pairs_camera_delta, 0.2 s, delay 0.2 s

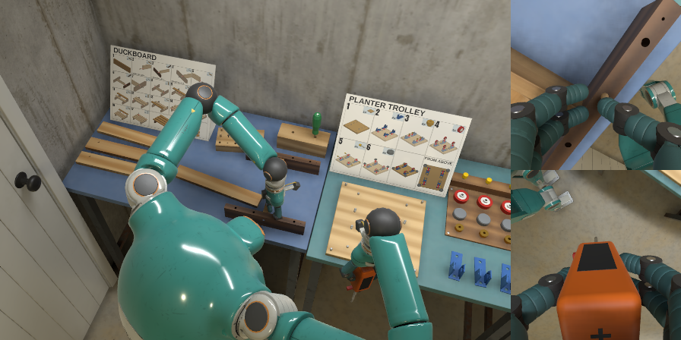R 260 254 1190, -1 60 80, 96 -22 17, 35, tips 0 -25 144, 12 27 146, -12 28 146. L 64 138 1628, 3 60 80, 26 77 -58, 7, tips 0 10 142, 12 -15 146, -12 -14 146. Base. Camera 1483, -1 -59 -81

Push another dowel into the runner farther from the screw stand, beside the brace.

R: position x=+1 y=-3 z=+0 rotation rx=+0.0 ry=+0.1 rz=+0.0 grip=-15 thumb thumb_x=+0 thumb_y=+34 thumb_z=-17 index index_x=+0 index_y=-31 index_z=-12 middle middle_x=+0 middle_y=-32 middle_z=-12 | L: position x=-2 y=-5 z=+3 rotation rx=+1.2 ry=-0.8 rz=+0.1 grip=+17 thumb thumb_x=+0 thumb_y=+17 thumb_z=+9 index index_x=+0 index_y=+0 index_z=+0 middle middle_x=+0 middle_y=+0 middle_z=+0 | base forward=+0 left=+0 turn_left=+0.0
